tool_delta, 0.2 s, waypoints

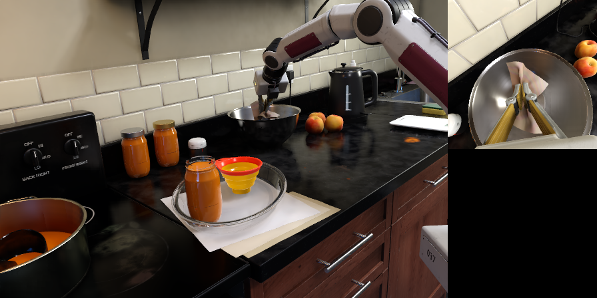R 120 274 1329, -12 72 69, 99 0 17, 2. Camera 409, -2 30 95, 100 7 0

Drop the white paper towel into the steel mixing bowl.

R500500500500500500540
